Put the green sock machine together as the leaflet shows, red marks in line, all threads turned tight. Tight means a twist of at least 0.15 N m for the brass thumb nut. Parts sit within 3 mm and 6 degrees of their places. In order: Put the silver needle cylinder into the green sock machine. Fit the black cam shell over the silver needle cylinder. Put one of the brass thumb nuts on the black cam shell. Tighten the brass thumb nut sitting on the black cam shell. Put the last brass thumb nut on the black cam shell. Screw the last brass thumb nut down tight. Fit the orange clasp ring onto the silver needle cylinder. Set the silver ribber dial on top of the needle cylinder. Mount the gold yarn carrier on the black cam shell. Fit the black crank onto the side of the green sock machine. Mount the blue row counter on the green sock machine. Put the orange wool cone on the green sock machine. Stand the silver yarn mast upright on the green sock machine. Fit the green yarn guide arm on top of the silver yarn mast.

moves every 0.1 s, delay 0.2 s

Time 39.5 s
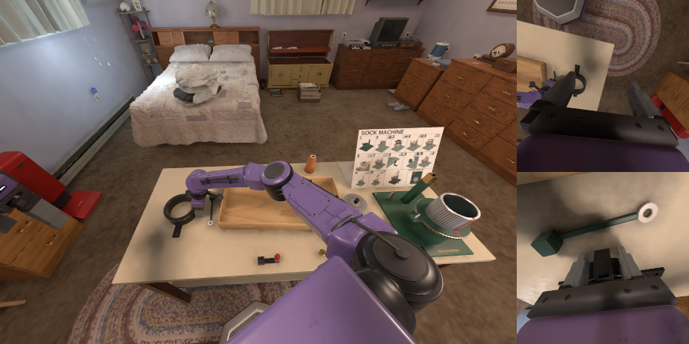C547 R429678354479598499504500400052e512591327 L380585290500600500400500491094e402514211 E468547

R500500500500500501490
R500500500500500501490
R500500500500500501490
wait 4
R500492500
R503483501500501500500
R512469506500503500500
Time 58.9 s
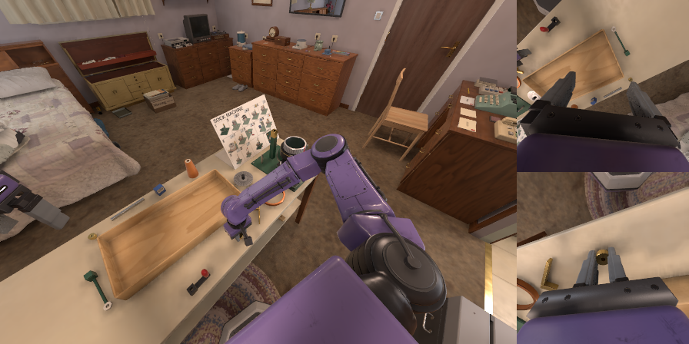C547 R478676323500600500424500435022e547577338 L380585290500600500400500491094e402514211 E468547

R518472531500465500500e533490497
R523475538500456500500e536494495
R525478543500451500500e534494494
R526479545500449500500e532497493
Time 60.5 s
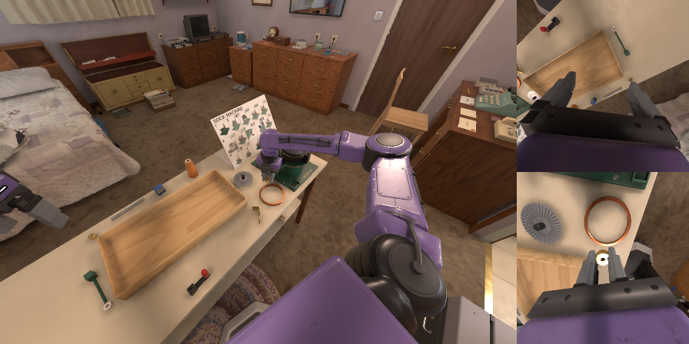C547 R509645376500600500594500467022e577571332 L380585290500600500400500491094e402514211 E468547

R526480544500449500500
R525482544500450500500
R523490540501454500500
R519498534501460500500
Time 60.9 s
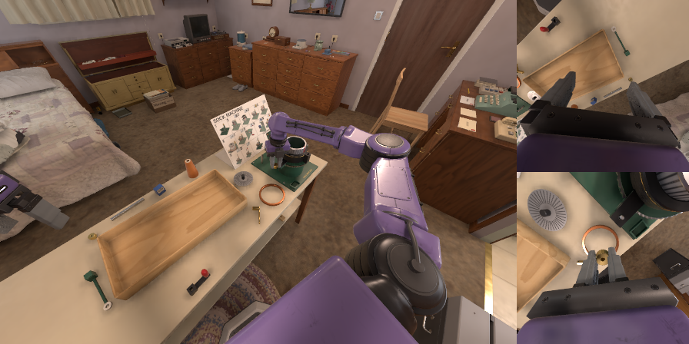C547 R518638391500600499597500526022e577571332 L380585290500600500400500491094e402514211 E468547

R514506524501470500500
R509509516501480500500
R505509508
hold
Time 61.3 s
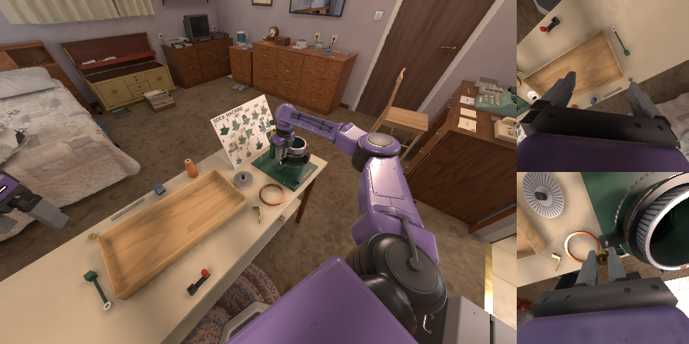C547 R524637402500600499576500565022e572572334 L380585290500600500400500491094e402514211 E468547

R500501500500499500500
hold
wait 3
R499504500
R499509500
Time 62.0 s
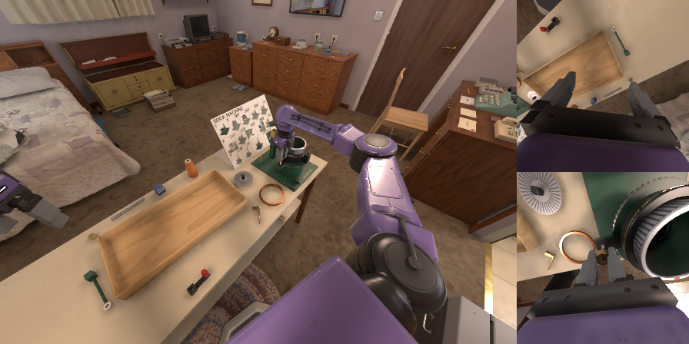C547 R525639403500600500572500569022e571573334 L380585290500600500400500491094e402514211 E468547

R499515500e498508500
R499517500e499510499
R499515501
R499512500
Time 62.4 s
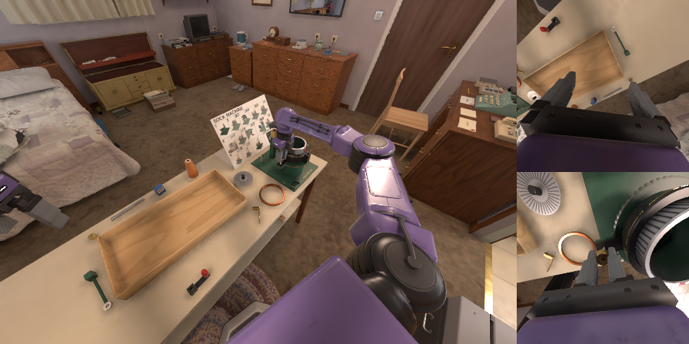C547 R525643404500600500572500569022e571575334 L380585290500600500400500491094e402514211 E468547

hold
hold
R499502499
hold
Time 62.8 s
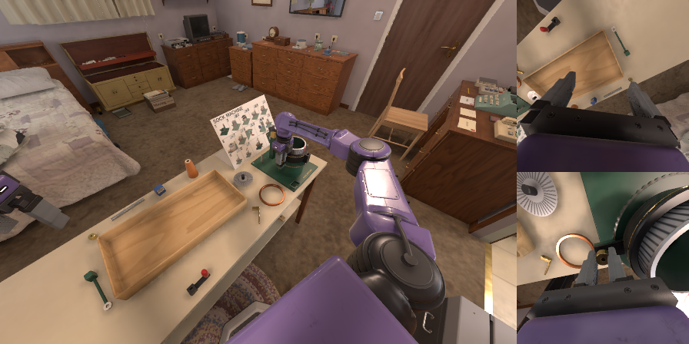C547 R524646404500600500572500569022e570577335 L380585290500600500400500491094e401514211 E468547

hold
R500502500500522500500
R500502500500544500500
R500502500500562500500
R500502500500567500500e500495500
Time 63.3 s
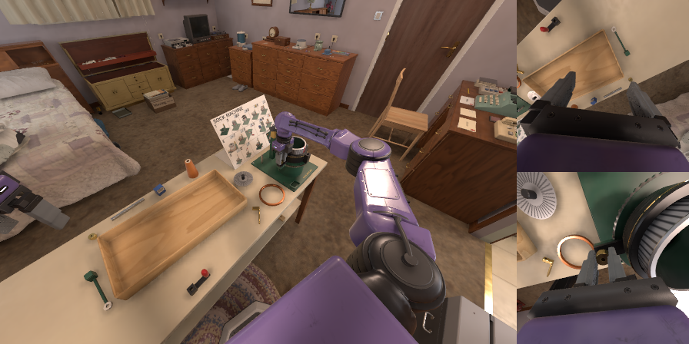C547 R525646404500600500579500561022e570577335 L380585290500600500400500491094e402514211 E468547

R500502500500569500500
R499502500500569500500
R499502500500569500500e499496501
R499502500500569500500
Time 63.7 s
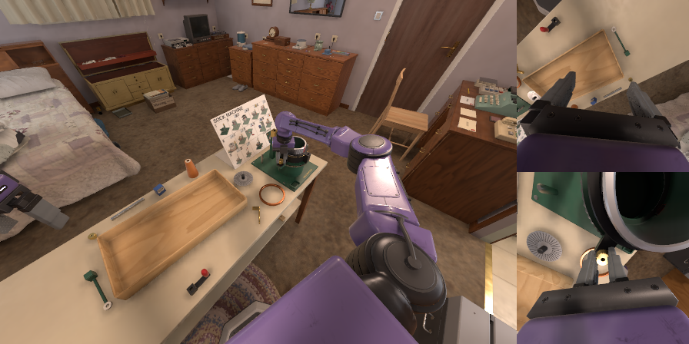C547 R525645404500600500599500487022e570574335 L380585291500600500400500491094e402514211 E468547

R499502500500569500500
R499502500500569500500
R499502500500569500500e498495501
R499502500500569500500
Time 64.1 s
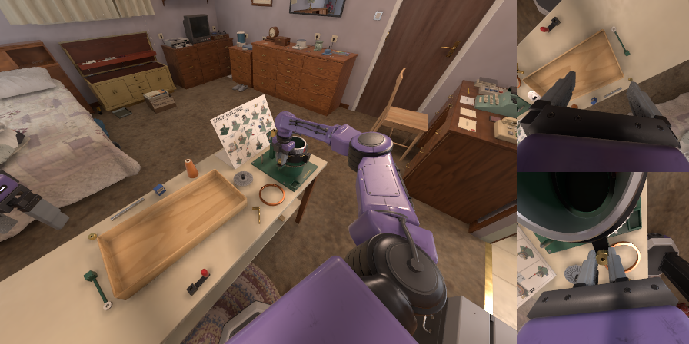C547 R525646404500600500559500420022e569572335 L380585291500600500400500491094e402514211 E468547

R499501500500569500500
R499501500500568500500e497496502
R499501501500568500500
R499501501500568500500
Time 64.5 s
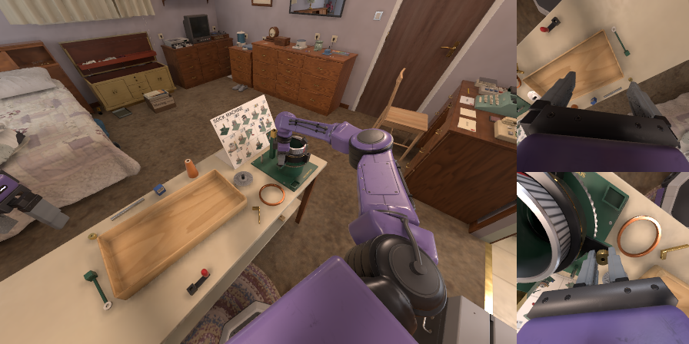C547 R525646404500600500483500401022e568570335 L380585291500600500400500491094e402514211 E468547

R499501501500569500500
R499501501500569500500e496493501
R499501501500569500500
R499501501500569500500
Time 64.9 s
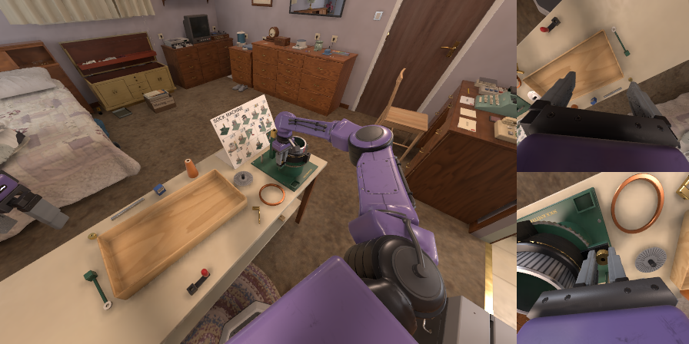C547 R525646404500600500417500444022e568568336 L380585291500600500400500491094e402514211 E468547

R499501501500569500500e496493500
R499501501500569500500
R499501502500569500500
R499501501500569501500
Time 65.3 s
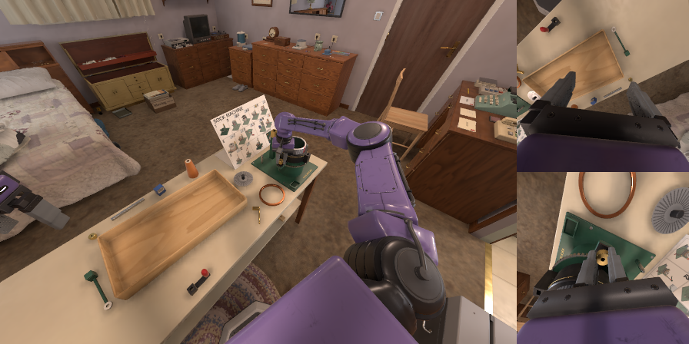C547 R525646404500600500402500521022e566566336 L380585291500600500400500491094e402514211 E468547

R500501501500569500500e495493500
R500501501500568500500
R500501501500568500500
R500501501500565500500
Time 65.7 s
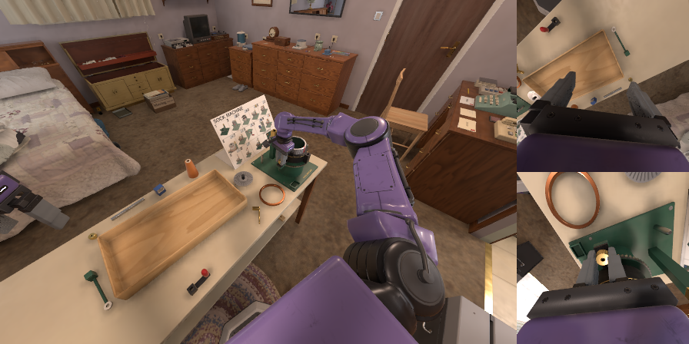C547 R525646404500600500447500585022e564562336 L380585291500600500400500491094e402514211 E468547

R500501501500546500500e495495500
R500501501500524500500
hold
hold
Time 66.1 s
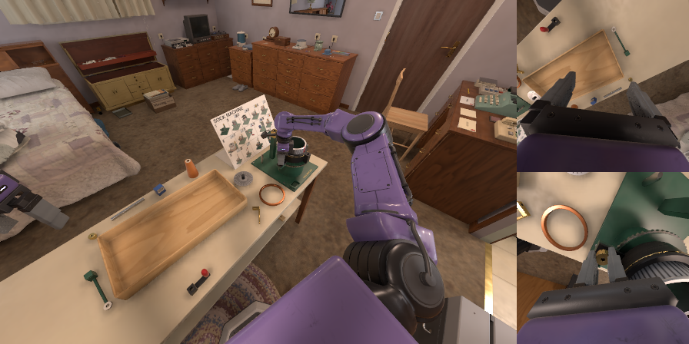C547 R525646404500600500512500599022e562559336 L380585291500600500400500491094e402514211 E468547

hold
R500501501500500500512
hold
hold
hold
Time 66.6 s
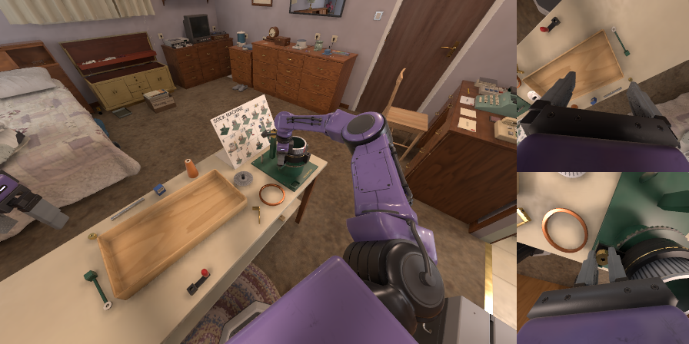C547 R525646404500600500516500599027e562560336 L380585291500600500400500491094e402514211 E468547

R500499499500496500500
R500499499500478500500
R500500499500457500500
R500501500500441500500e508509499
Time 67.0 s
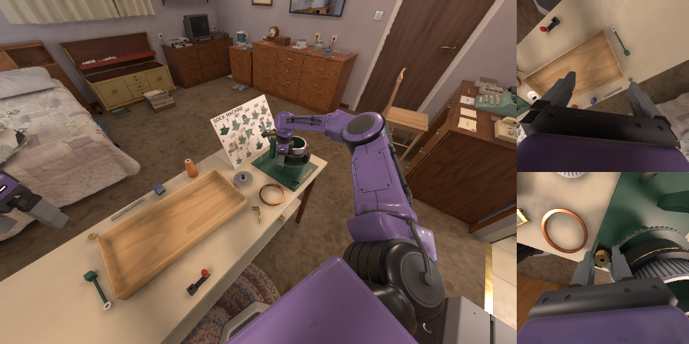C547 R525646404500600500515500599034e562560335 L380585290500600500400500491094e402514211 E468547

R500500500500435500500
R501500500500434500500
R500500500500434500500
R500500499500434500500e506509500
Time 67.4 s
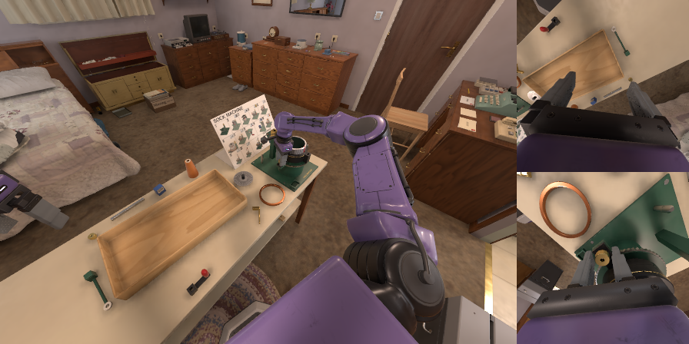C547 R525646404500600500458500591034e564562335 L380585290500600500400500491094e402514211 E468547

R500500500500434500500
R500500500500434500500
R501500500500434500500
R500499500500433500500e504508500
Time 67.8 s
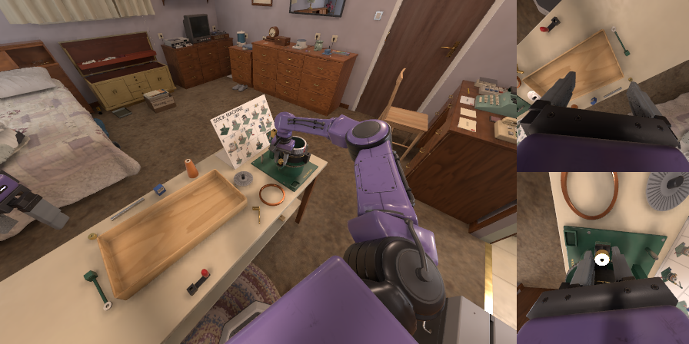C547 R525646404500600500406500535034e566565335 L380585290500600500400500491094e402514211 E468547

R500500499500433500500
R500500499500433500500
R500500500500434500500e503508500
R500499500500434500500
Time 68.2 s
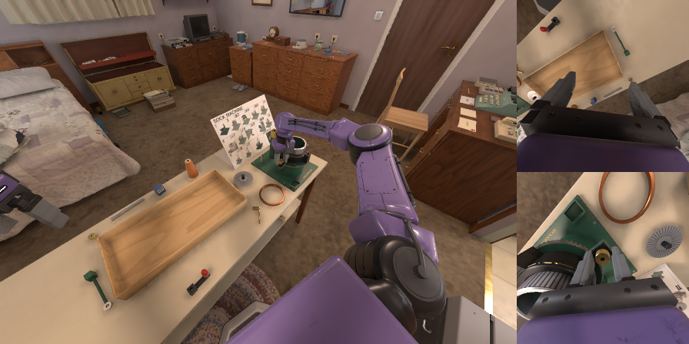C547 R525646404500600500409500458034e567567335 L380585290500600500400500491094e402514211 E468547

R500500500500434500500
R500500500500434500500e502507500
R500500500500434500500
R500500500500434500500
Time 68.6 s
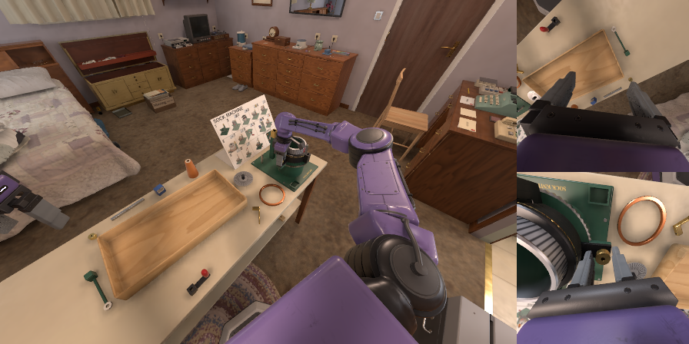C547 R525646404500600500465500406034e568570335 L380585290500600500400500491094e402514211 E468547

R500500500500434500500e503508499
R500500500500434500500
R500500500500434500500
R500500500501433500500
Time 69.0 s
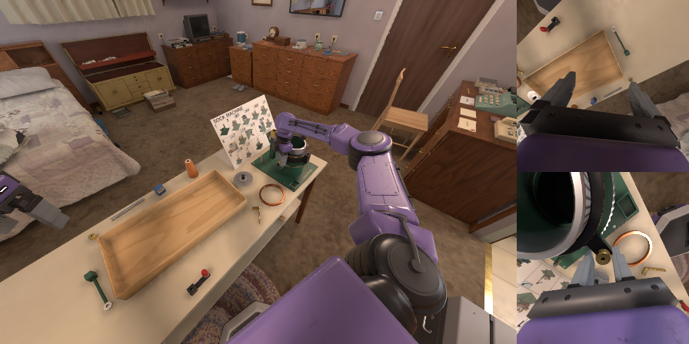C547 R525646404500600500542500409034e569572335 L380585290500600500400500491094e402514211 E468547

R500500500501433500500
R500500500500433500500e503507499 Le500500499
R500499500500434500500
R500500500500434500500
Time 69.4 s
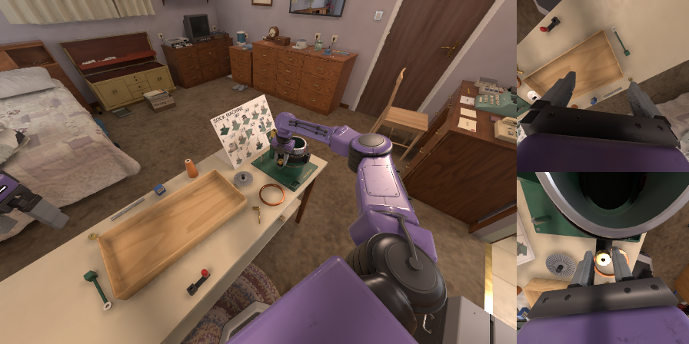C547 R525646404500600500597500475034e570574335 L380585290500600500400500491094e402514211 E468547

R500500500500438500500
R500501499500455500500
R500500500
hold
